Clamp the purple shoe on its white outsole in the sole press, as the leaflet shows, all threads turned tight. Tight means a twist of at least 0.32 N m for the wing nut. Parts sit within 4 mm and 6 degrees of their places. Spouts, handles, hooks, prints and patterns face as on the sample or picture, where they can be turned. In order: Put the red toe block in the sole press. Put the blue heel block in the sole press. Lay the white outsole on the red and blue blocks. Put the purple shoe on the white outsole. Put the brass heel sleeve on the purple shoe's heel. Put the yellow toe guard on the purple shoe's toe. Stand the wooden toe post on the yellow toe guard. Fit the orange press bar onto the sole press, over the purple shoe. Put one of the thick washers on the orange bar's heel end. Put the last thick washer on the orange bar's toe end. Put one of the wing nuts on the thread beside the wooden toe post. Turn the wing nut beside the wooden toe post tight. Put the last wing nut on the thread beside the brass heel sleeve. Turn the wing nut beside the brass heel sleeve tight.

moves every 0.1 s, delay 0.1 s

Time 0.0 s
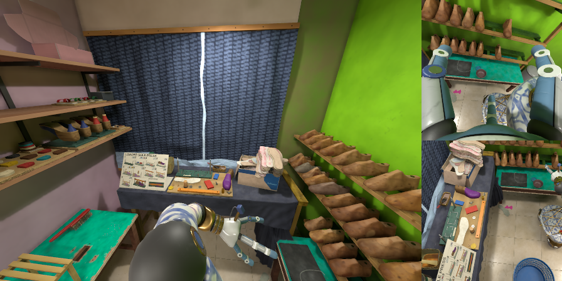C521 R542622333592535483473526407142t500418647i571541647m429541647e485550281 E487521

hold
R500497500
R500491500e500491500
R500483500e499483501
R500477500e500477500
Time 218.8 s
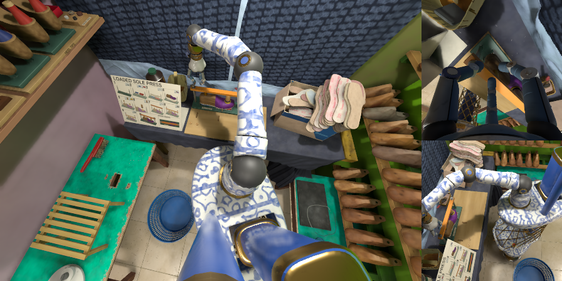C566 R480652423499600501599500514030t500475648i519511647m481511647e530582359 E485566

R470491486497509505500t500504498
R469502486497509505500t500500499
R482512492497509505500t500499501
R494514499496520503500
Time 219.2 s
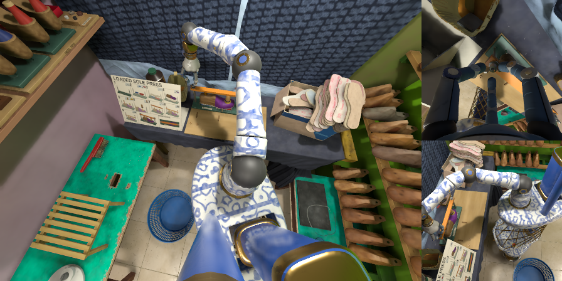C566 R470650418492600497600508501028t500479646i519511647m481511647e528580359 E485566

R500509503495538500500
R501503504494552498500
R503500505494556497500
R504500504494557497500
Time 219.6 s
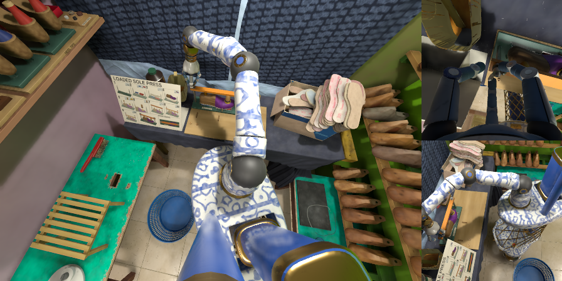C566 R469654419490599496583506445029t500478647i520511647m481513647e527582359 E485566

R505500503494557497500
R505500502493557498500m500498500
R505500501493557498500m500497500
R505500500493557497500m500497499
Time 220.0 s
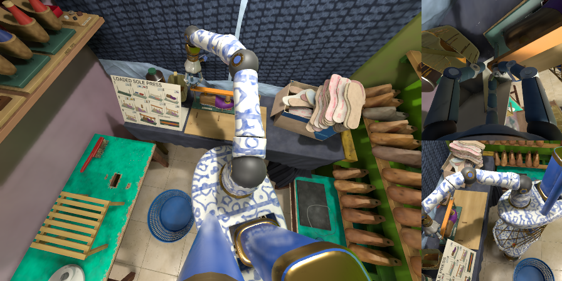C566 R471654420489599496516498401029t500478647i520510647m480513647e525579358 E485566

R505500499493557497500m500496499
R507501504496532498500i499502500
R511501514502487500500i499502499m500496499
R514503517506455502500
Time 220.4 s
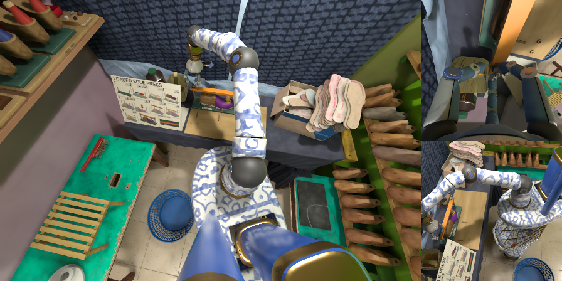C566 R474654422489599496461492408030t500478647i519512647m480513647e525577358 E485566

R515503511506445503500i501500500m502495499
R511495503507444503500
R502483498507444503500m506498499
R489481489507444502500i500499500m506499498
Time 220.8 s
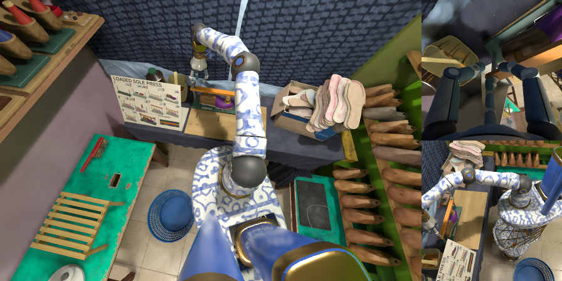C566 R478653425489599496538500408030t500478647i520512647m477506647e527582359 E485566

R473489479507444502500
R471501479507443503500m500503500
R483512487506443503500m499504501
R495514497503468502500
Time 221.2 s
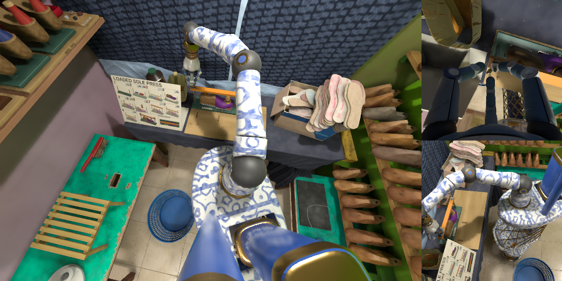C566 R469650418490599497594508466027t500478647i520511647m482508645e528580359 E485566

R500508502498512500500m499502501
R501503504495544498500
R503500505494556497500
R504500504493558497500
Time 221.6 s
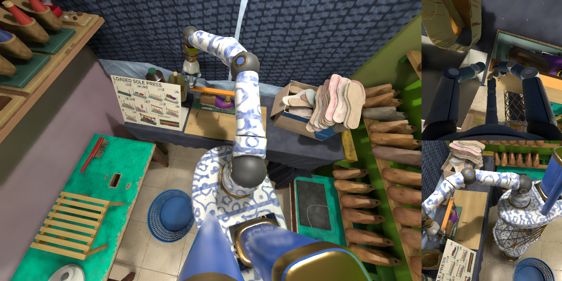C566 R469654419490599496584506446029t500478647i520511647m481511647e527582359 E485566

R504500503493557497500
R505500502494556497500
R506500502494556497500i499502500
R506501500494557497500m501497499
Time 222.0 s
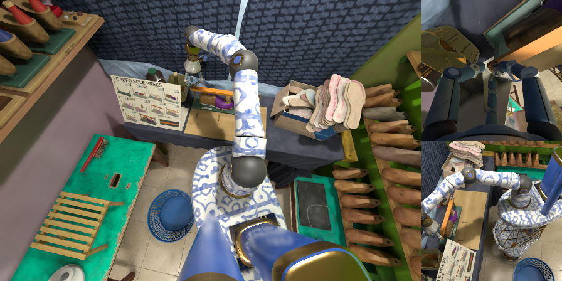C566 R471654420490599496516498401030t500478647i520510646m480513647e525580358 E485566

R505501499494556497500
R507501504m501496499
R511501514501488501500i499502500
R514503517505456502500i500501500
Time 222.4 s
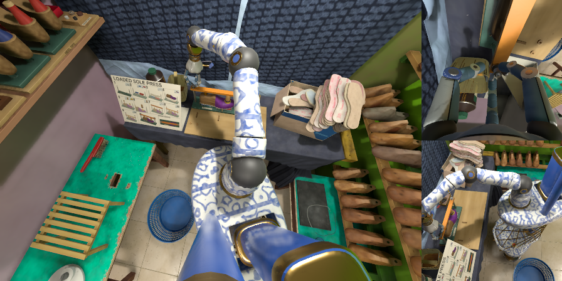C566 R474654422490599496460492409030t500478647i519512647m480513647e525577358 E485566

R516503511506445502500i500499500m501495499
R511495503507443503500m503496499
R502483498507443503500m505498498
R488481489507443502500m505499499
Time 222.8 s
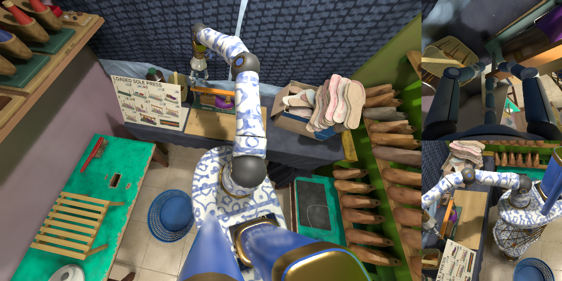C566 R478653425489599496538500407030t500478647i519511646m477507647e527583359 E485566

R473489479507443503500m503501499
R472501479506444503500m500503501
R484512487506444503500m499504501
R495514497
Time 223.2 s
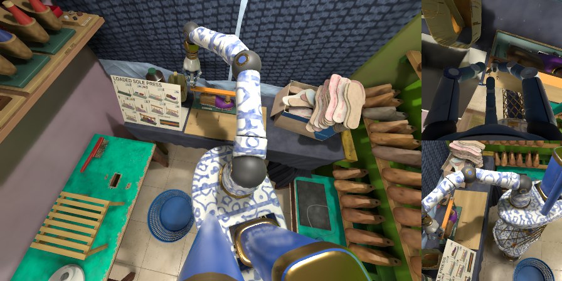C566 R469651418490599496594508466027t500478647i519511646m481509646e528581359 E485566

R500508502499512500500
R501502504495545498500
R502500504493555497500
R504501505493557497500
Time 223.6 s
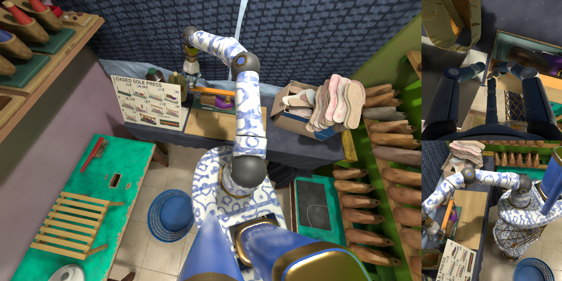C566 R469654419490599496583506445028t500478647i519511646m481511647e527582359 E485566

R505501504494557497500i500501500
R505500502494557497500
R505500501494556497500m501498499
R505501500493556497500m501497499
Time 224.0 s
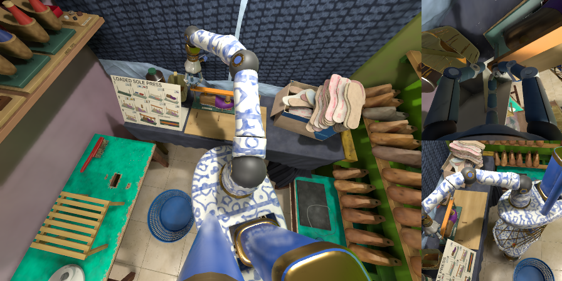C566 R471654420490599496516498401030t500478647i520510646m480513647e525580358 E485566

R505500499493557497500i499502500m501497499
R507501504496532498500m501496499
R511501514502488501500
R514503517505456502500
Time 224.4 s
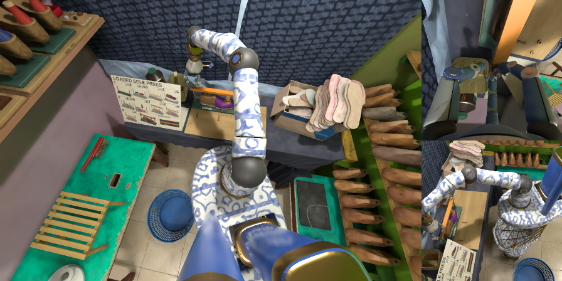C566 R474654422490599496460492409030t500478647i519512647m480513647e525578358 E485566

R516503512507444502500i500499500m502495499
R511496503507443503500
R502483497507444503500m505498499
R489481489507443503500m505499499
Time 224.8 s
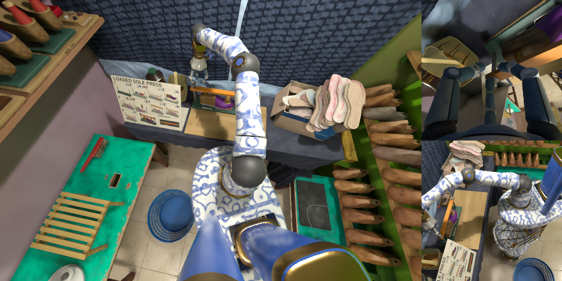C566 R478654425489599496537500407029t500478647i519511646m478507646e527583359 E485566

R474489479507443503500m503501500e497488497
R472501479507443502500m500503501e496494498
R483512488506444502500m499504501
R495514496504456502500
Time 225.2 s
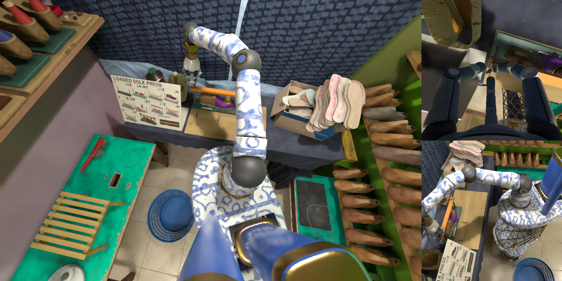C566 R469651419490599497594508466027t500478647i519511646m482509646e528579358 E485566

R499508499502477502500
hold
hold
hold
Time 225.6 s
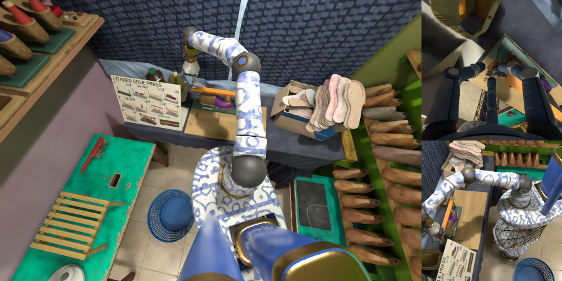C566 R469654418490599496599510496028t500478647i519511646m481511647e528583359 E485566

R501499502497523499500
R501499503495546497500
R502500504494556497500
R503500504494557497500
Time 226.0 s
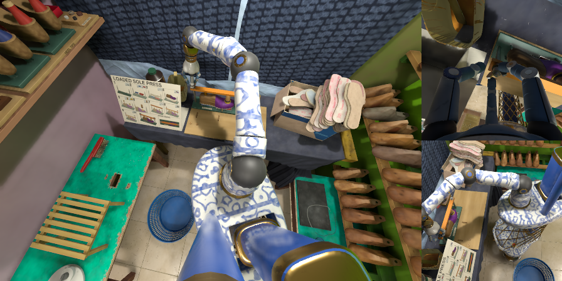C566 R469654419490599496589507454028t500478647i519511646m481511647e527582359 E485566

R504500504493557497500
R505500503493557497500
R505500501494556497500i500502500
R505500500494557497500m500498499
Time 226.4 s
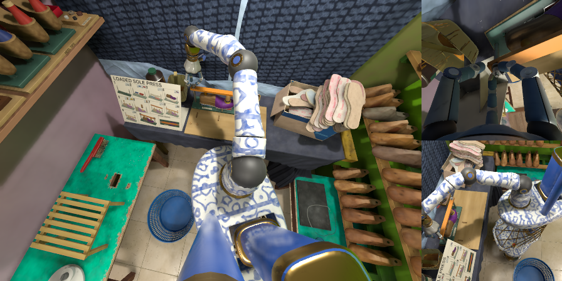C566 R471654420490599496526498403029t500478647i520510646m480513647e525580358 E485566

R505500499494556497500m501497499
R506500500494549498500
R509501509499510500500i499503500
R513502517503469501500
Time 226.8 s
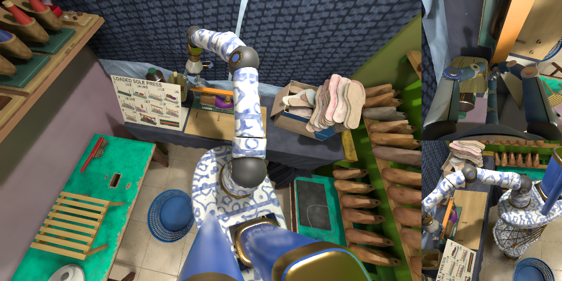C566 R473654421489599496456492410030t500478647i520511646m480513647e524576357 E485566

R515503515506448502500i499500500m501496499
R513501507507444503500i500499500m502495499
R507490499507443503500m504496498
R496480494507443502500m506498498
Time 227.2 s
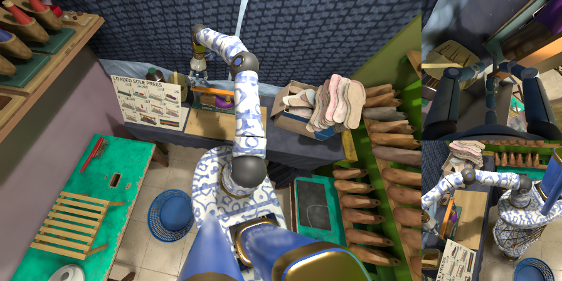C566 R478654425489599496527499404031t500478647i519512646m476508647e526582359 E485566

R481483484507443502500m506500499
R470495477506444503500m503503500
R477508483506443503500m500503501
R490515493505451503500m499503501
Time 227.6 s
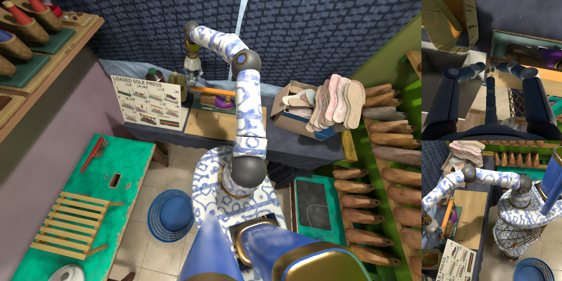C566 R470650419490599496590507456027t500478647i519512646m482508646e527580358 E485566

R499511500501490501500
R501504503496532499500
R501500504494552498500m499501500
R503500505494557497500
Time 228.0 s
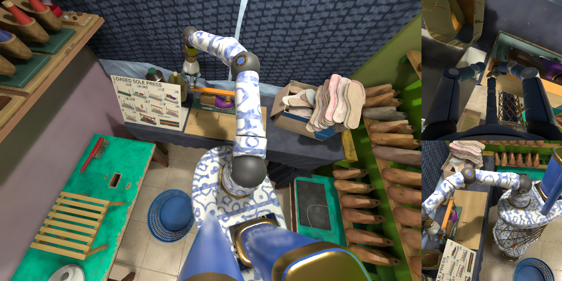C566 R469654419490599496589507454028t500478647i519512646m481510647e527582359 E485566

R505500504494557497500
R505500503494557497500
R505501501493556497500
R505501501493557497500
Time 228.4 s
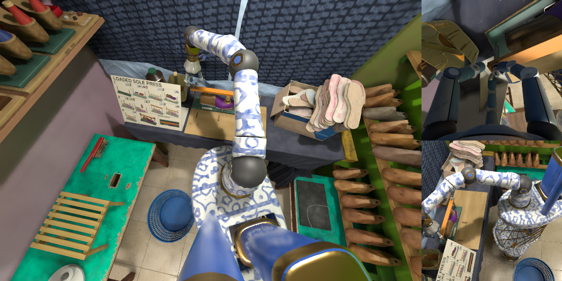C566 R471654420490599496526499403029t500478647i520510646m480513647e525580358 E485566

R506500500494557497500m501498500
R506500500494549497500
R509501508499510499500i499502501
R512502517504469502500i500502500m502496499
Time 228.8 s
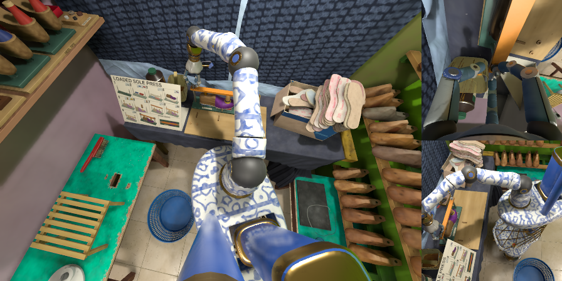C566 R473654421490599496456492410030t500478647i519511647m480513647e524577357 E485566

R515503515506448503500i500501500
R514501507506443503500i500499500
R507490500507443502500i500499500m505496498
R497480495507443502500m507498498
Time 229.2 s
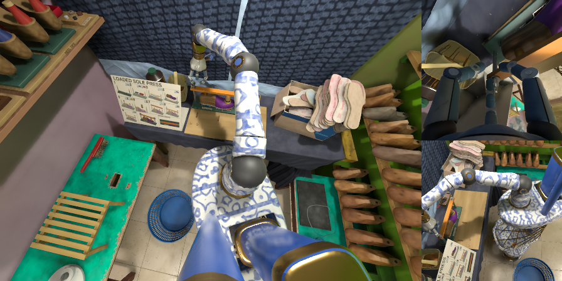C566 R478655425490599495528498404031t500478647i519512647m476509648e527582359 E485566

R481483484507443503500m506500498
R470494477507443503500m502503500
R476507482506443503500m499503501
R490515492505451503500
